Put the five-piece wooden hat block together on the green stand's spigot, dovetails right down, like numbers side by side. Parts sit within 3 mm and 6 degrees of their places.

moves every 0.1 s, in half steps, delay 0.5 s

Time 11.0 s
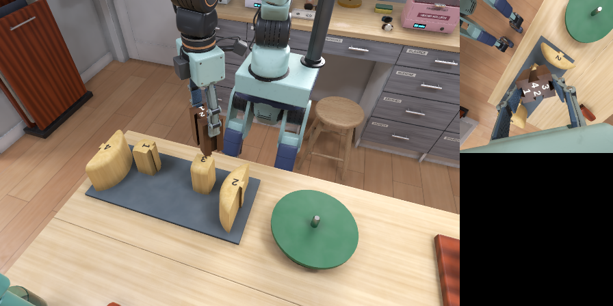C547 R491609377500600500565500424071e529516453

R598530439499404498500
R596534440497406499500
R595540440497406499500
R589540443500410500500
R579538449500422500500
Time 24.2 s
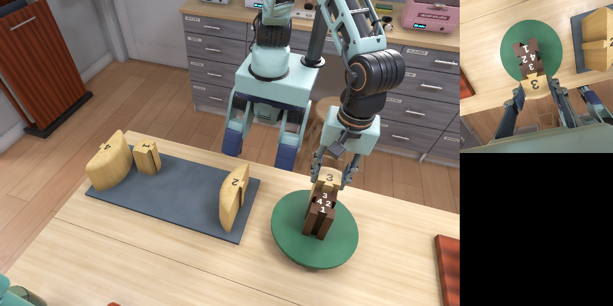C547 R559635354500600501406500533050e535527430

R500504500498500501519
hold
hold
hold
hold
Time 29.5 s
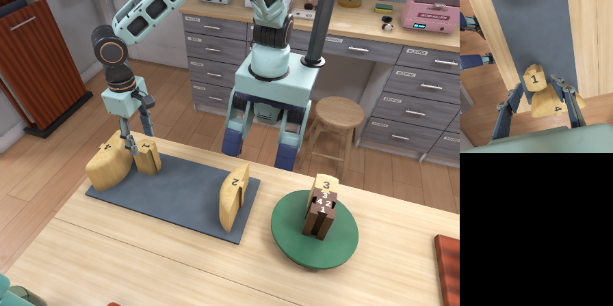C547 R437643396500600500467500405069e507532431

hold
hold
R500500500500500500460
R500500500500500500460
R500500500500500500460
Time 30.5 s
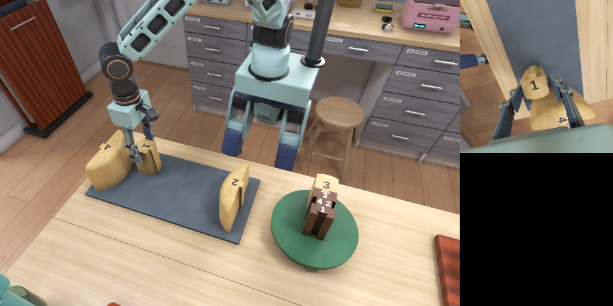C547 R437652397499600500467500405057e505535428

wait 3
R502486499
R506472498500498500500
R519450488500492500500e525482509
R536436477500486500500
R557430464500478500500
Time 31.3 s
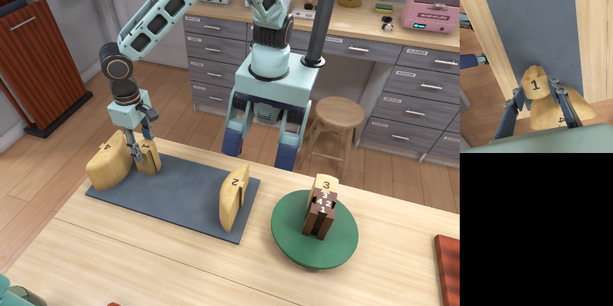C547 R437652397499600500467500405050e505535429

R570436459502474499500
R579444451501470497500
R584452447499466498500
R584460447499466498500
R584464447499466498500
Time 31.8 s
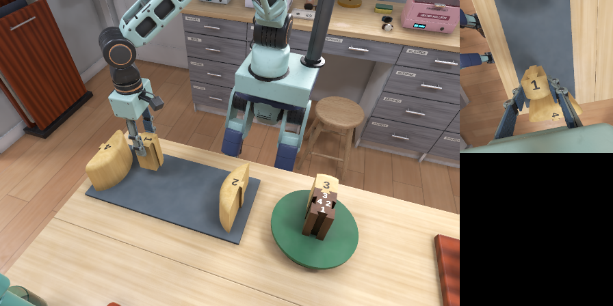C547 R442640393499600500475499403050e510531431

R585468444499464498500
R587470443500464500500
R587472443500466500500
R587474443499466498500
R589476443499464498500
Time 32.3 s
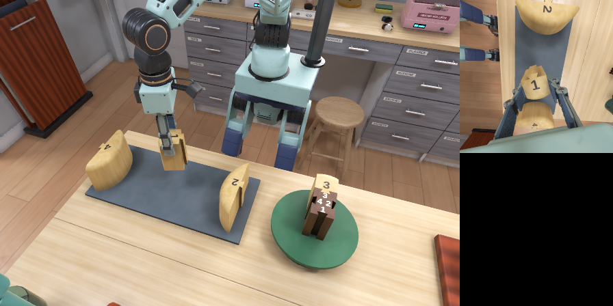C547 R464627379500600500505500400050e522524437

R587480443499464498500
R590482444499464498500
R587482443497464499500
R589482443498464501500
R591484442500464500500
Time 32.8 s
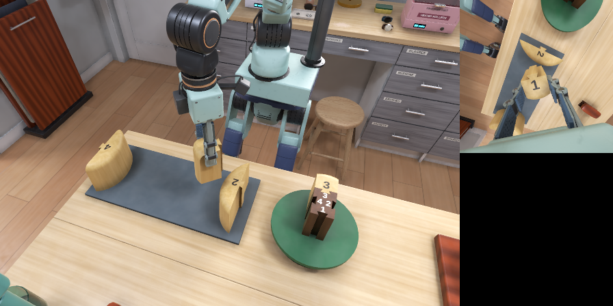C547 R489619363500600500539500408050e529523438

R591486442499464498500
R589488443497464499500e527528465
R587490443497464499500e530532462
R589492443497464499500
R582496446497466499500
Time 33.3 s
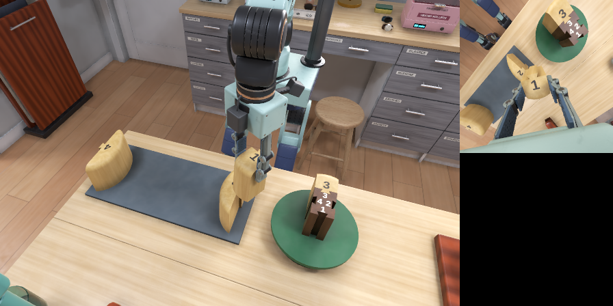C547 R514614347500600500568500427050e535525432

R572498454500470500500
R550502469500480500500
R529506482497488499500
R512504493
hold
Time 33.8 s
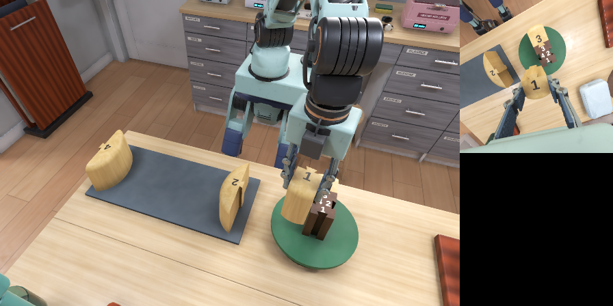C547 R540612330501600499590498457050e543536419

hold
hold
R497502497
R495506493
R496510495
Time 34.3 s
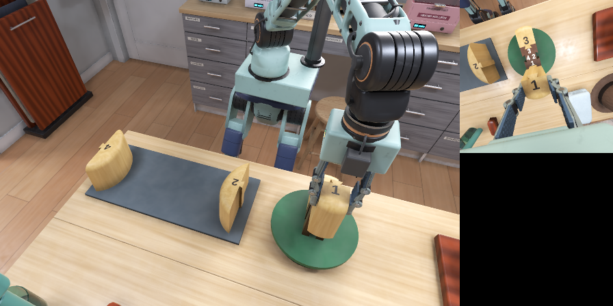C547 R548613325502600499594498467050e545541414

R499512498
R501516502
R501516502
R501508502
hold
hold
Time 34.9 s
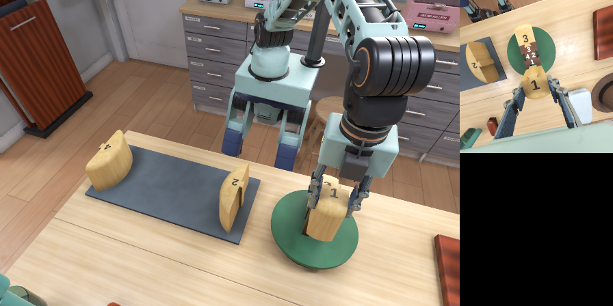C547 R547614324502600499594498467050e545542414

hold
R500516500
R500534500
R500552500
R500562500
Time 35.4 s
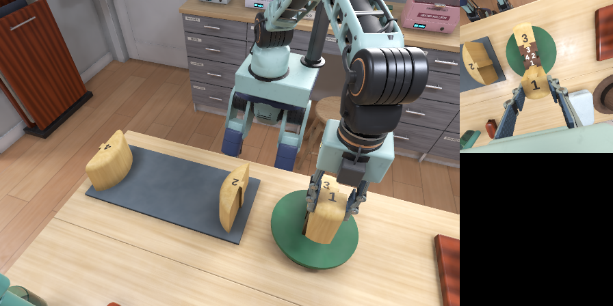C547 R548617325502600499594498467050e545542414

R500568500
R500564500
R500550500
R500538500
R500522500
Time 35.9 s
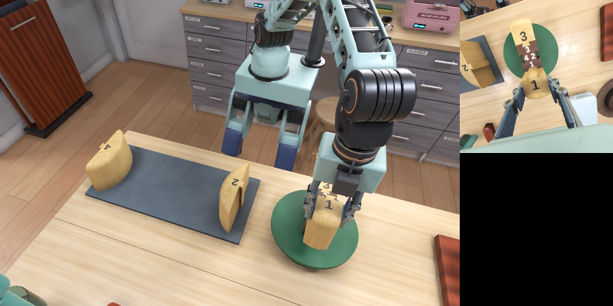C547 R548626325502600499594498467050e545543413

R500510500
R500502500
hold
hold
R500500500500500500521
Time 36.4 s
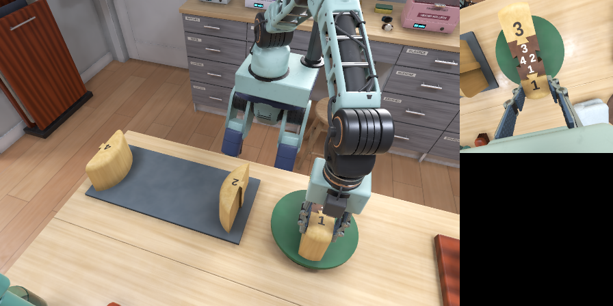C547 R548640325502600499594498467050e546546411

hold
hold
hold
hold
hold
hold
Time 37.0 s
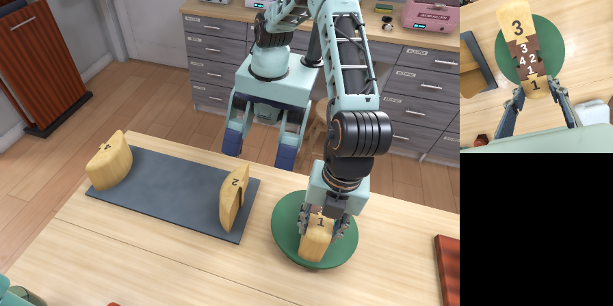C547 R548641325502600499594498467054e546546411

hold
R500488500
R500470500
R498448501
R491436504500504500500
R468438517502520499500
R443444529502538499500
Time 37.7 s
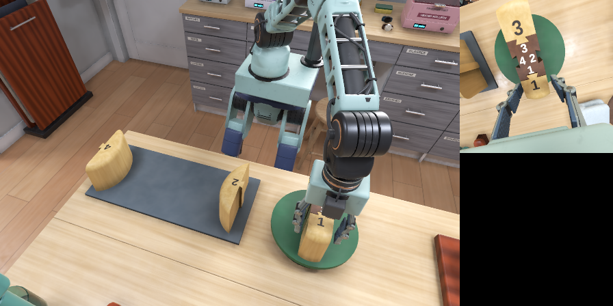C547 R548641325502600499594498467072e546546411

R417458544502556499500
R400470551502566499500
R391480555502572499500
R391488557502574499500
R391494557502572499500
